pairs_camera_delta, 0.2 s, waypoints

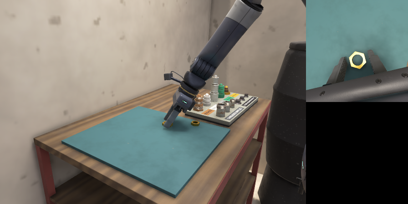R 53 68 794, -50 81 31, 7 -32 95, 49. Base. Camera 1168, 0 -95 -32

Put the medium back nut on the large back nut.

position x=+0 y=+0 z=+0 grip=-40 | base forward=+0 left=+0 turn_left=+0.0
